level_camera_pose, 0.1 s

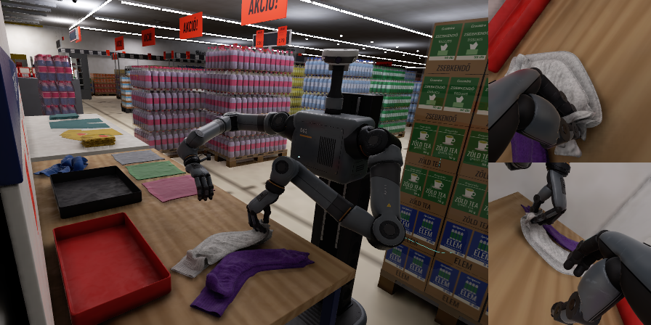R -131 446 1008, 17 94 -30, 43 -35 -83, 50, tips 17 13 123, 27 80 125, 6 80 125, -16 80 121. L 80 486 868, 20 98 6, 94 -21 27, 1, tips 16 -35 125, 24 -52 125, 6 -54 125, -13 -48 122. Base. Camera 537, 1 29 96, 100 -4 0
R467612502517594470543465417050t500500500i500500500m500500500r500500500 L520622467520598506594479527001t500500500i500500500m500500500r500500500 B500500500

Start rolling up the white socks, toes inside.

L520622467522597506594477527000t503480493i499512495m500506497
